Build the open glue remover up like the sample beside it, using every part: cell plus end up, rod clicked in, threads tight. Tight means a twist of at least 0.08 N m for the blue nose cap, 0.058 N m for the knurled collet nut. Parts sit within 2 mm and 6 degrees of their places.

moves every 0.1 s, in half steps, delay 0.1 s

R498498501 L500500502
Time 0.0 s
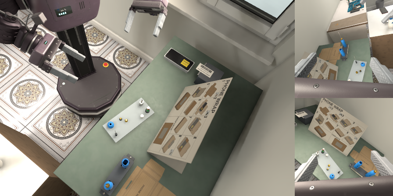C565 R461640334584550478501459409110e337636340 L507634370473542413421541545110e546650484

R498494501 L500496502
R500484502e502486499 L497484503e500486498
R500470502e502470499 L497468503e500470500
R497456503e502460499 L497456503e500460498
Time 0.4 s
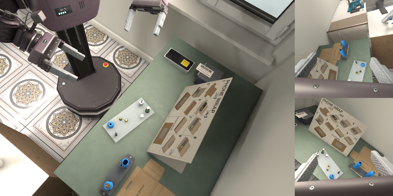C565 R461638334584551478501459409110e337635340 L507632370473542413421541545110e546649484

R497448503e505456497 L498448501e502456492
R498446501e505454495 L500446502e502454490
R500450500e503454497 L500450502e501454494
R500454502e502456499 L500456502e500456498
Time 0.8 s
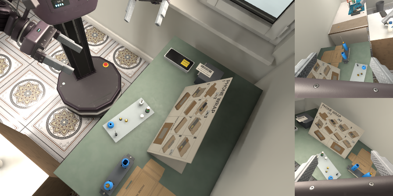C565 R461627334584550478501459409110e337625340 L507620370473542413421541545110e547639483

R498458501e502460499 L497458503e500460498
R497460503e500460500 L497458503e500460500
R497460503e500460500 L498460501e500460500
R498458501e502460499 L500460502e500460498
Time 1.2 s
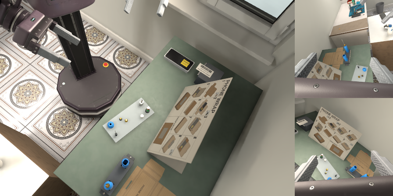C565 R461617335584551479501459409110e337616340 L507611370473542414421541545110e547630483

R498460501e500460498 L500460502e500462500
R500468502e497462503 L499468504e497464505
R500482502e497476503 L497484503e497478505
R498494501
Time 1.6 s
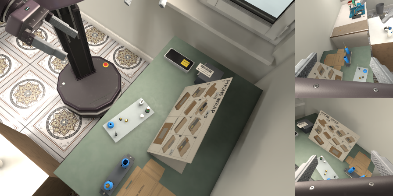C565 R461610334584550478501459409110e337607340 L507604370473542413421541545110e546621484

hold
L500498502
hold
hold
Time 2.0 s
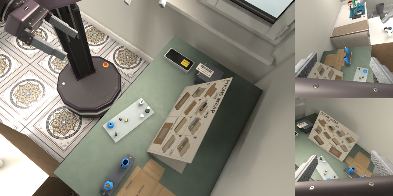C565 R461610334584551478501459409110e336606340 L507604369473542413421541545110e546620484

B503500500
B510501500
B520502500
B529503500
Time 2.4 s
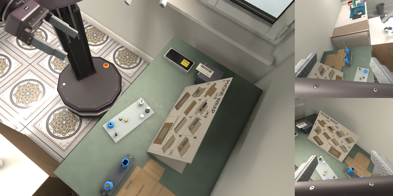C565 R462609333584550478501459409110e338606339 L508603368473542413421541545110e547620483

B537504500
B542505500
B546505500
B548504500
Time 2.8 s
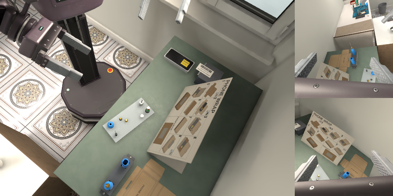C565 R474610318584551479501459409110e347606327 L519604354473542414421541545110e557620471

B548504500
B544504500
B539504499
B533504499
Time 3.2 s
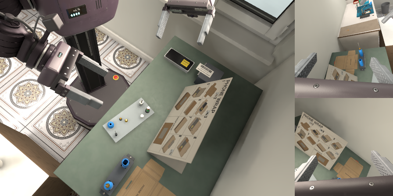C565 R486610302583551479501459409110e360606310 L532604337473542414421541545110e570620455

B525503500
B516501500
B507500500
hold
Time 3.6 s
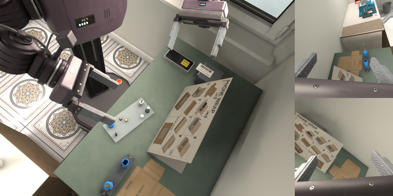C565 R492610295583551478501459409110e367606302 L538604330472542414421541545110e577620446

hold
hold
hold
hold
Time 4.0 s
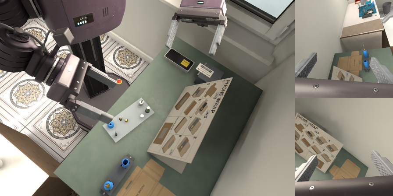C565 R491610296584550478501459409110e367606301 L537604331473542413421541545110e577620445

hold
R497498503
hold
hold
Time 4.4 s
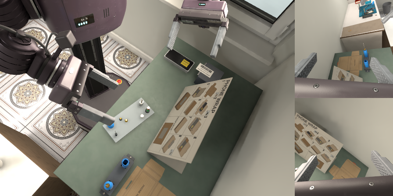C565 R492610295584551478501459409110e367606301 L538604330473542414421541545110e577620445

R504520509502502500460
R514546518506506501460
R524574529508508500460
R527594538510510501500
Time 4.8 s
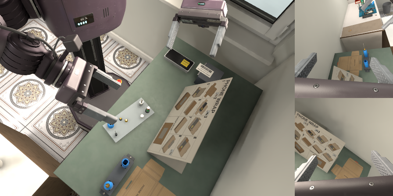C565 R494617298583552477499462408105e368607300 L537604330473542414421541545110e577620445

R530606545512512501460
R532608545512514501460
R532610545512514501460
R532610545512512501474e554554483
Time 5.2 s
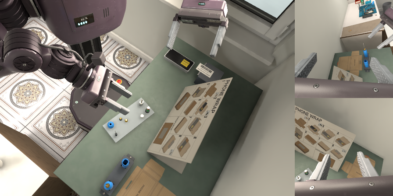C565 R501640307580554475490470405047e377614295 L537604330473542414421541545110e577620445

R532608545512512501500e552560491
R532608545512514501500e550570498
R533610548515516500500e546574508
R534610546515516500500e540570512
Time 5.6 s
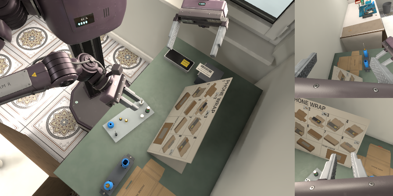C565 R509665317577558472481480404028e389628293 L538604330473542414421541545110e577620445

R534608546512516501500e549558510
R532608545512516501500
R532608543513516499500
R535608542511516499500
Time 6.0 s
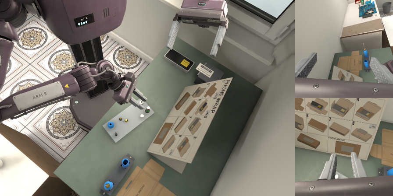C565 R517690327572562469469490406028e400641295 L538604330473542414421541545110e577620445

R535608542511516499500
R534604544511516499500
R528594536509512498500
R520580528507510498500
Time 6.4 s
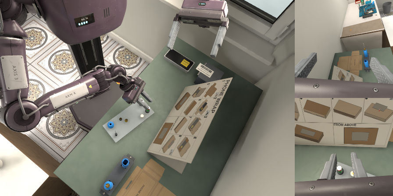C565 R525713336568565466458497409028e420649299 L538604330473542414421541545110e577620445

R509560515
R501540504
R498520500
R498506500
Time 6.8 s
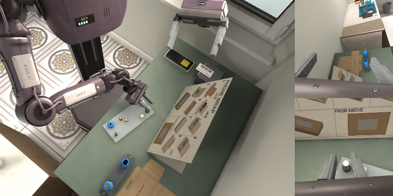C565 R527726339568565465454500411028e428654304 L538604331473542414421541545110e577620445

hold
hold
hold
hold
R496496501
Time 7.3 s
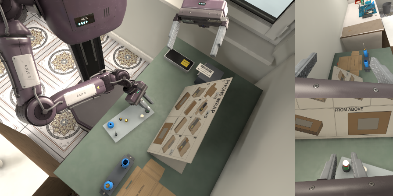C565 R527726339568565465455500411028e428654304 L538604330473542413421541545110e577620445

hold
hold
R496498499
hold
hold
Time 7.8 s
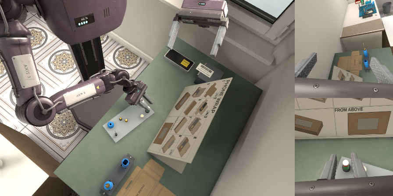C565 R526726339568565465455500411028e428654304 L538604330473542414421541545110e577620445

R496510499
R495520497
R496522499
R498516500
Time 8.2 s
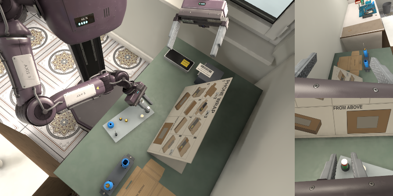C565 R526728338568565465455500411028e428655305 L538604330473542414421541545110e577620445

R498510501
hold
hold
R498498501500500500480
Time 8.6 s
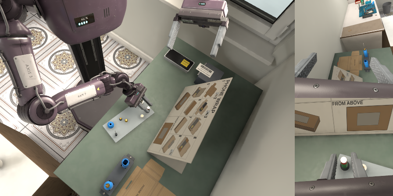C565 R526731338568565465455500411028e428655305 L538604330473542414421541545110e577620445

hold
hold
hold
hold
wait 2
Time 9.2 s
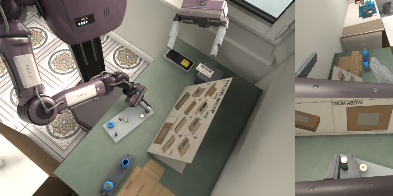C565 R526731338568565465455500411013e428655305 L538604330473542414421541545110e577620445

R498498500500500500495
hold
hold
R496476499
R494454492
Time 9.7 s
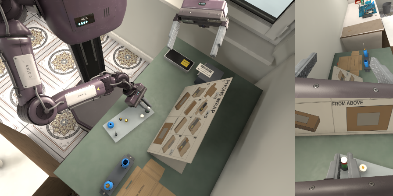C565 R526730338567565465455500411013e428656305 L538604330473542414421541545110e577620445

R487448464500506500500
R476450434500512500500
R468454413500516500500e429486480
R467458403500516500500
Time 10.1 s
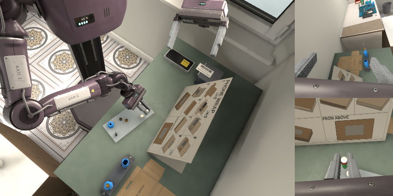C565 R523719328565565462450500414013e421651301 L538604330473542413421541545110e577620445

R466460400500516500500
R466458400500518500500
R466460400500518500500
R465460402500516498500
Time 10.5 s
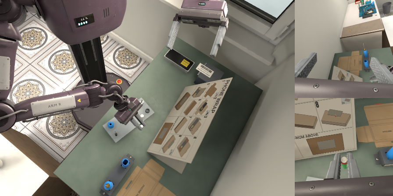C565 R516710306559566454439500421013e405648298 L538604330473542414421541545110e577620445

R467464411500516500500
R472468423498514500500
R478476441498510500500
R486482459500506500500
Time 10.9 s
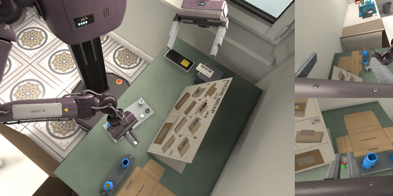C565 R509703287554565447431500428013e394645298 L538604330473542414421541545110e577620445

R492490482500504500500
hold
R498498501
hold
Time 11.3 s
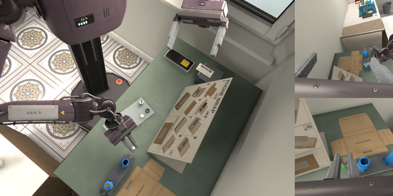C565 R508701284553565446429500430013e392644298 L538604330473542414421541545110e577620445

R497498497
R488500482
R477504467
R470506457
R468504455
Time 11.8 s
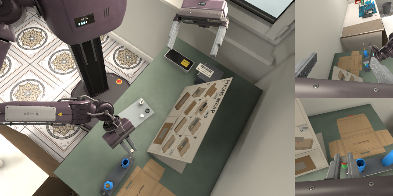C565 R506702280553565446429500430013e390643298 L538604330473542414421541545110e577620445

R476506465
R485510480
R490512489
R495514497
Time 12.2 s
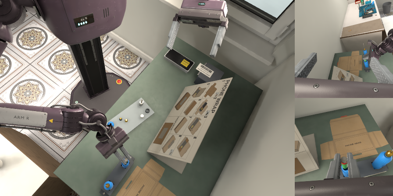C565 R501704272553565446429500430013e386641299 L537604330473542414421541545110e577620445

R498518501
R499520504
R500524502
R498528501
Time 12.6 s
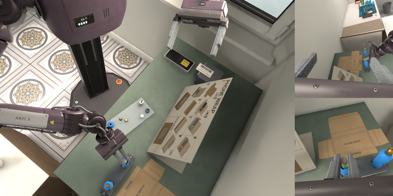C565 R501708271553565446429500430013e386642299 L538604330473542414421541545110e577620445

R498528501
R498524501
R498516501
R498504501
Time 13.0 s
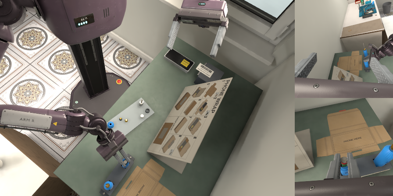C565 R501714271553565446429500430013e387644300 L538604330473542414421541545110e577620445

hold
hold
R498498500500500500515
hold
hold
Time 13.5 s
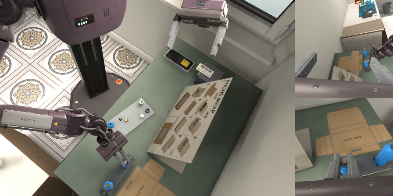C565 R501715271553565446429500430013e388644300 L538604330473542414421541545110e577620445

hold
hold
hold
hold
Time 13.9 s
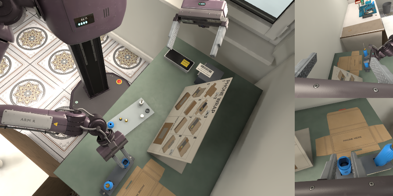C565 R501715271553565446429500430028e388644300 L538604330473542414421541545110e577620445

hold
hold
hold
R500500502
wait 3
R500476506
R503456519500496500504
